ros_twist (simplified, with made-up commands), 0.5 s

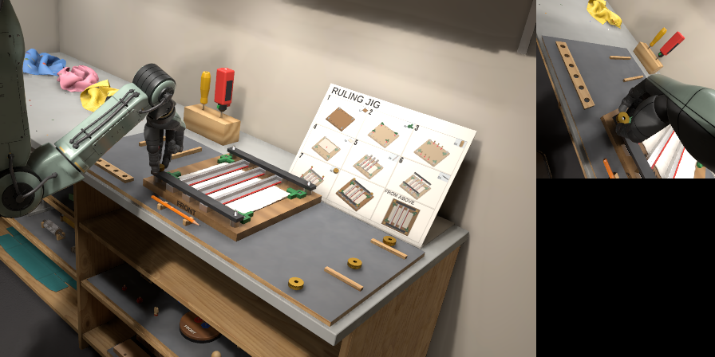R 460 22 839, -3 -1 -100, 84 54 -3, 23, tips 19 35 148, 31 77 150, 8 77 150, -13 48 78. Base. Camera -349 -937 1406, 72 55 -42, 64 -76 12

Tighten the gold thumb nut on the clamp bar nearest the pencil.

twist: {linear: {x: 0.001, y: 0.000, z: 0.000}, angular: {x: -0.01, y: -0.01, z: -1.33}}
gripper: {position: 0.006}
thumb: {thumb_x: 0.000, thumb_y: 0.008, thumb_z: -0.002}
index: {index_x: -0.001, index_y: -0.007, index_z: -0.003}
middle: {middle_x: 0.000, middle_y: -0.007, middle_z: -0.001}
ring: {ring_x: 0.000, ring_y: 0.000, ring_z: -0.007}
cmd_vel: {linear: {x: 0.000, y: 0.000}, angular: {z: 0.000}}
